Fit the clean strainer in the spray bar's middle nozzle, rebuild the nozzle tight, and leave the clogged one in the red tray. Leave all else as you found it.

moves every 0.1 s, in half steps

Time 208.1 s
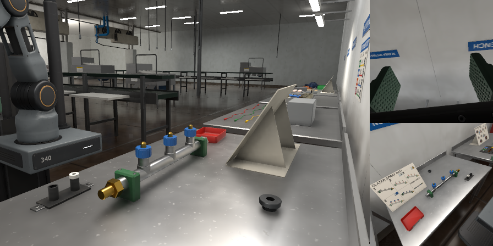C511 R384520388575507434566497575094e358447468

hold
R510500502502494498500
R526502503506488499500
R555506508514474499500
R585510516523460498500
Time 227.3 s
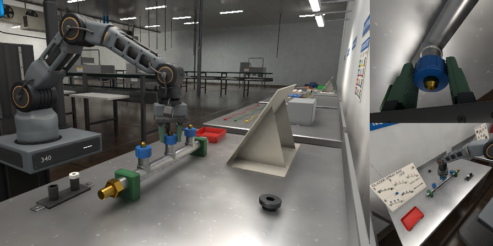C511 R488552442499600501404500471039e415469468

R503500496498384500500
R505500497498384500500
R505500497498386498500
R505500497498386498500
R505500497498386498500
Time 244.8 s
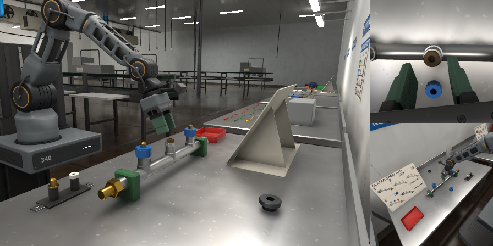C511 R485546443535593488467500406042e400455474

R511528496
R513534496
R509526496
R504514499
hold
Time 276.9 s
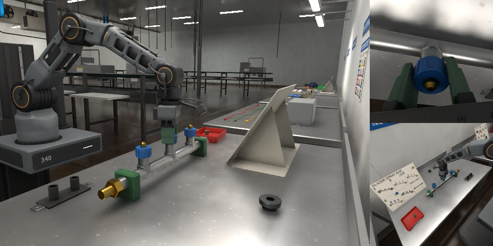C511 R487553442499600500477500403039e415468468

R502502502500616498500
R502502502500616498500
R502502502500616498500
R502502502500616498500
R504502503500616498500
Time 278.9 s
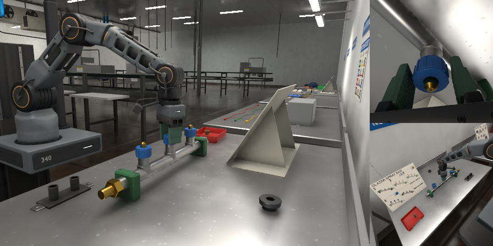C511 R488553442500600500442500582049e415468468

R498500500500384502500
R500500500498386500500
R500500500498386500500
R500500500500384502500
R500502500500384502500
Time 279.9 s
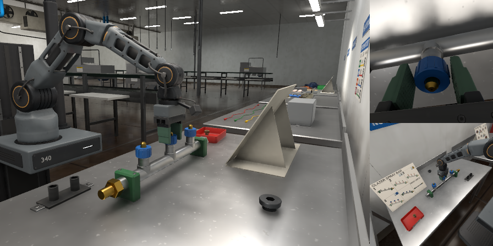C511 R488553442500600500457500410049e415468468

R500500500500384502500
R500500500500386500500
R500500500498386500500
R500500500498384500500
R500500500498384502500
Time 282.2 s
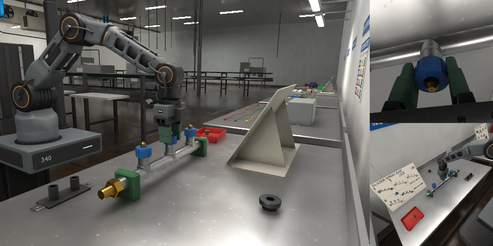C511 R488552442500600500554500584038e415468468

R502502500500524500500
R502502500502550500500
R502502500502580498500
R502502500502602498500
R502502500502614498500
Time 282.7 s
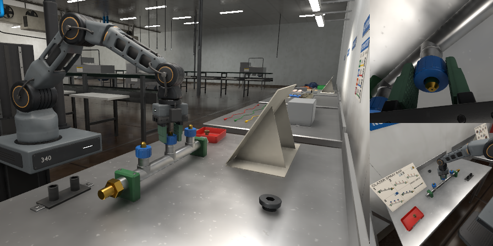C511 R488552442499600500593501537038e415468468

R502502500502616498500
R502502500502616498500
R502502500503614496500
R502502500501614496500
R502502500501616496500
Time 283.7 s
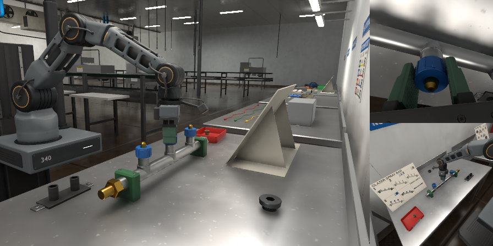C511 R488553442499600500486500401038e415469468

R502502500500616498500
R502502500500614498500
R502502500500616498500
R502502500500616498500
R502502500500616498500
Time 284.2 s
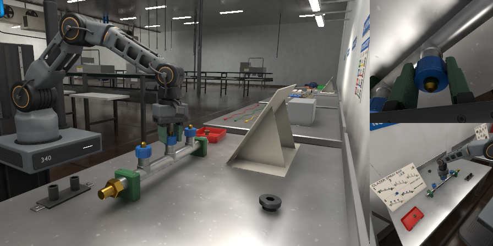C511 R488553442499600500408499462038e415469468

R502502500500614498500
R502502500500616498500
R502502500500616498500
R502502500501616496500
R502502500501614496500
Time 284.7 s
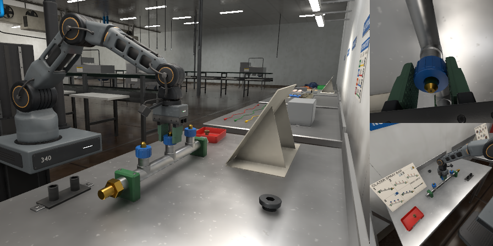C511 R488553442499600500420499561038e416469468

R502502500501614496500
R502502500501614496500
R502502500500612498511
R502502500500594498500
R502502500498564498500
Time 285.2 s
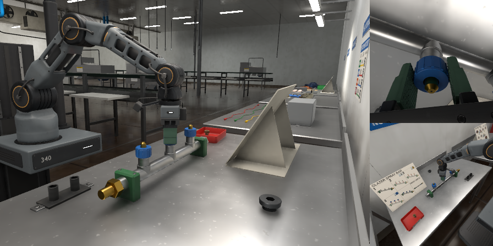C511 R488553442500600500501500600046e416469468

R500500500498514498500
R500498500500464500500
R500498500500424500500
R500500500500398500500
R498500500498386500500
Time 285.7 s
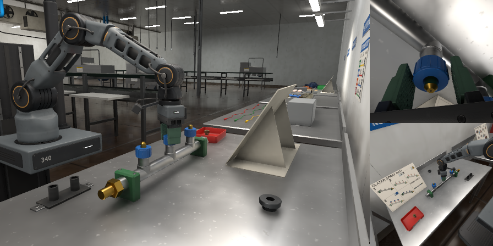C511 R488553442500600500451500587049e415468468

R498500500498384502500
R500500500498386502500
R500500500500386502500
R500500500500386500500
R500500500500384500500
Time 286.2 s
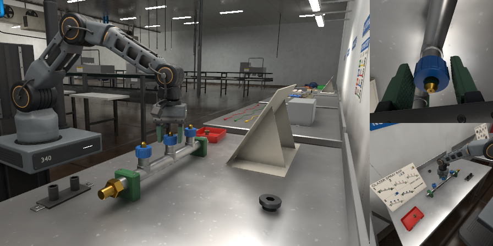C511 R488553442500600500400500502049e415468468

R500500500498384500500
R500500500498384502500
R500500500498386502500
R500500500500384502500
R500500500500384500500
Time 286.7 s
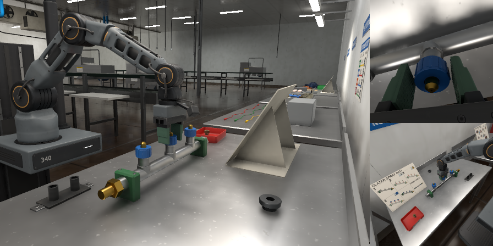C511 R488553442500600500449500414049e415468468

R500500500500386500500
R500500500498386500500
R500500500498384502500
R500500500498384502500
R500500500500386502500
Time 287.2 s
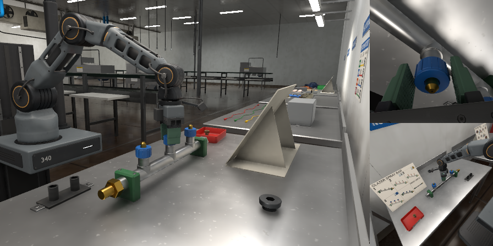C511 R488553442500600500548500412049e415468468

R500500500500386500500
R500500498500384500500
R500500498498384500500
R500500500498386500500
R500500500498386500500
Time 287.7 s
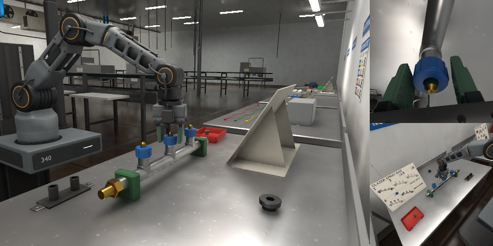C511 R488553442500600500600500496049e415468468

R500500500498384502500
R500500500498384502500
R500500500500388500460
R500498500500408500460
R498498500500432500460
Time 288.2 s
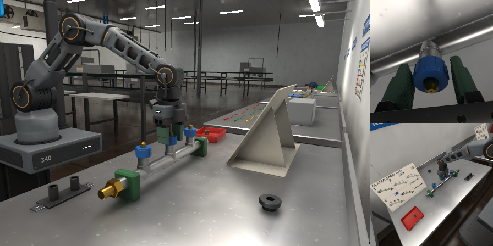C511 R488553442500600500562500578048e415468468

R500500500500464500500
R500500500500488500460
R502500500500498500490
R502500500500500500490
R502500500500500500490
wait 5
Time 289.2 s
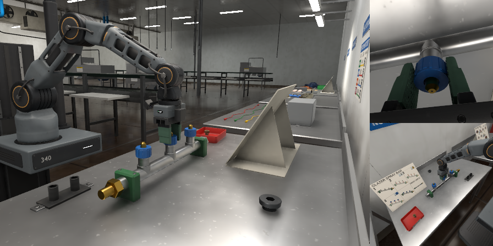C511 R488553442500600500553500585039e415468468

R502500500500524500500
R502502500500552500500
R502502500500582500500
R502502500500602500500
R502502500502614498500
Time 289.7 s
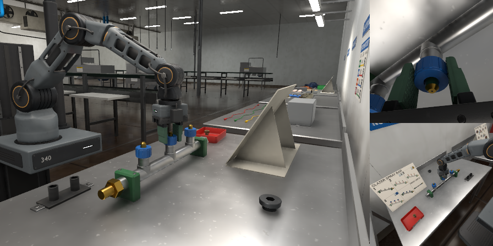C511 R488553442500600500588500547039e415468468

R502502500502616498500
R502502500502618498500
R502502500502616498500
R502502500500614498500
R502502500500614498500
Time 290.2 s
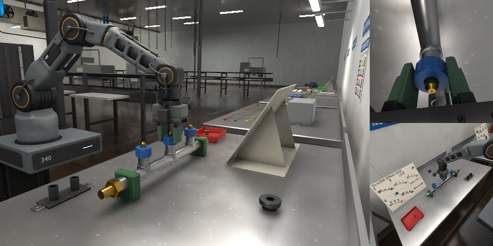C511 R488553442499600500585501447039e416469468

R500502500500616498500
R500502500500616498500
R500502500500616498500
R500502500500614498500
R500502500500616498500
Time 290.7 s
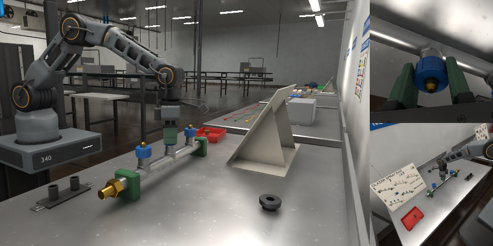C511 R488553442499600500497500400039e416469468

R500502500500616498500
R500502500500616498500
R500502502500616498500
R500502502500616498500
R502502502501614496500
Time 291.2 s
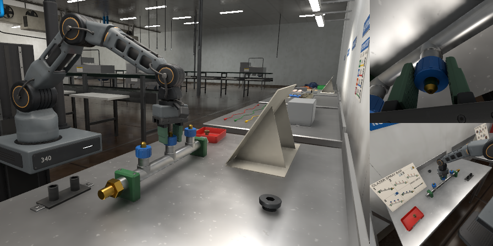C511 R488553442499600500412499452039e416469468

R502502502501614496500
R502502502501616496500
R502502500501616496500
R502502500501616496500
R502502500501616496500
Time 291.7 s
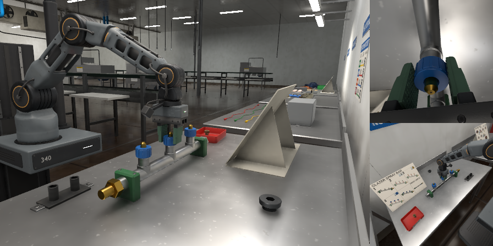C511 R488553442499600500414499552039e416469468

R502502500501616496500
R502502500501614496500
R502502500500610498510
R502502500500592498500
R502502500500564498500
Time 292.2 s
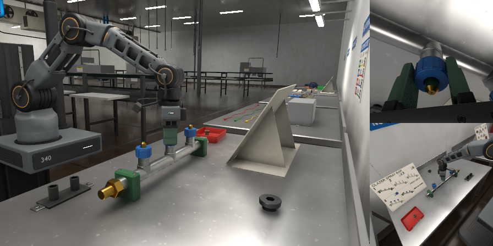C511 R488553442500600500495500600039e416469468

R502500500500516500500
R500500500498470500500
R500498500498432500500
R500500500500408500500
R500500500500398502500
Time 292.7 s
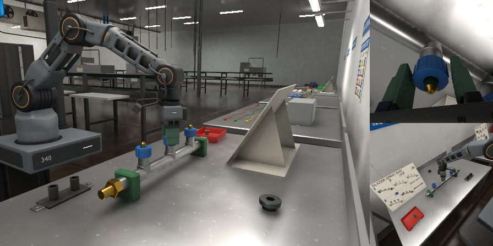C511 R488553442500600500465500594049e416469468

R500500500498398500500
R500498500498398500500
R498500500500396500500
R500500500500396502500
R500500500500398502500
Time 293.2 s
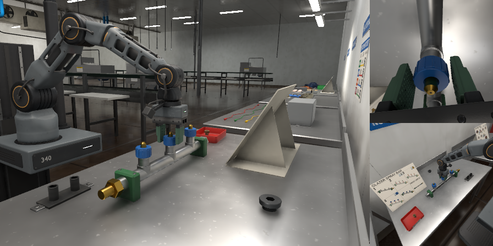C511 R488553442500600500404500528049e415469468

R500500500498398500500
R500500500498396500500
R500500500500396502500
R500500500500396502500
R500500500500398500500
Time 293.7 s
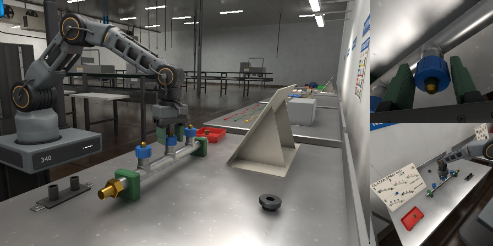C511 R488554442500600500421500439049e416469468

R500500500498402500460
R500500500498418500460
R500500500500438500460
R498500500500468500500
R500500500500488500500
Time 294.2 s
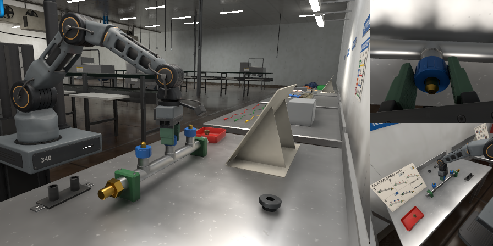C511 R488553442500600500473500404040e415468468

R500500500500498500460
hold
hold
hold
R500500500500520500500
R500500500500542500500
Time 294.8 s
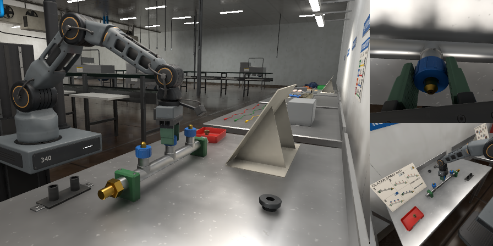C511 R488553442500600500469500405039e415468468

R500500500502568500500
R500500500502586500500
R500500500502594500500
R500500502502596498500
R502500502502598498500
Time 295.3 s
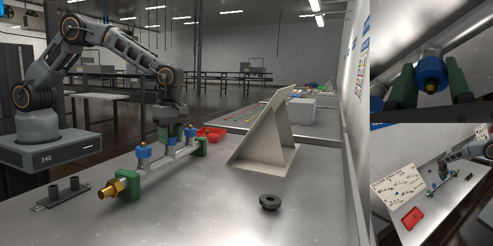C511 R488554442500600499413499451039e415469468

R502500502502596498500
R502500502502596498500
R502500500503596496500
R502500500503598496500
R502500500501594496500
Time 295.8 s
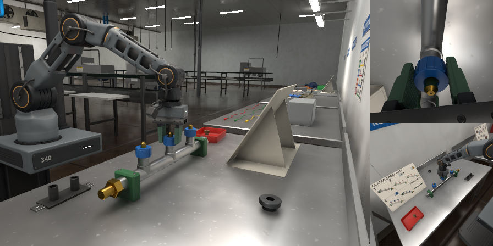C511 R488554442499600500407499535039e416469468

R502500500501576496500
R502500500501558496500
R502500500501546496500
R502500500498540498500
R502500500498526498500
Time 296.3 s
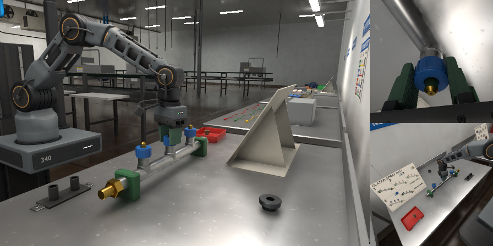C511 R488554442499600501437499577039e416469468

hold
hold
R500500500500502500500
R500500500500506500500
R500500500500520500500
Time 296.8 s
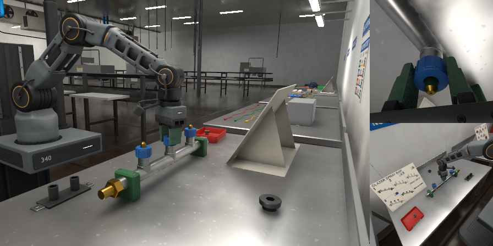C511 R488554442500600500441500581038e416469468

R500500500500530500500
R500500500500524500500
hold
hold
R500500500500504500516
hold
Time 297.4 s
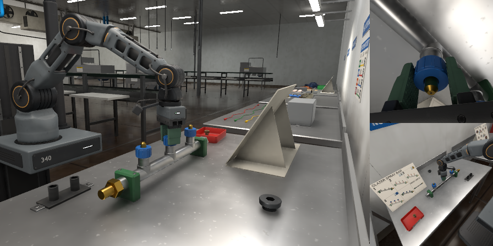C511 R488554442500600500452500588038e416469468

hold
hold
hold
hold
R500496500500500500540
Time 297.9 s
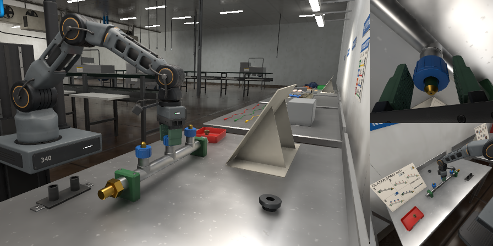C511 R488554442500600500454500589054e416469468

R500478500
R498456500498500498500
R498436500497500493500
R493428503496500487500
R482428507494500479500
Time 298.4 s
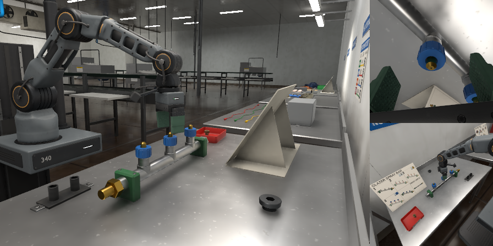C511 R488542442505600498454503589094e410463470

R467436512491500472500
R448448517489500470500
R437460521489500470500
R443472520490500476500
R457482514495500485500
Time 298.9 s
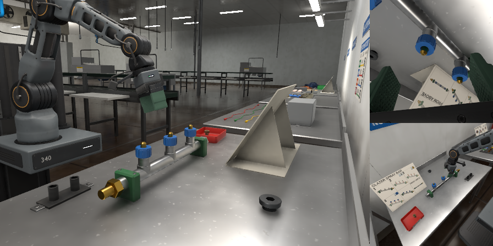C511 R475529447530595489457523587094e387449478

R478492508
hold
hold
hold
hold
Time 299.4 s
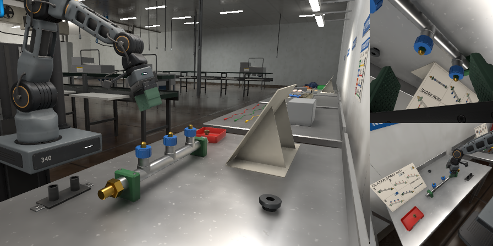C511 R472528448532594489458525587094e383448479

hold
hold
hold
hold
hold
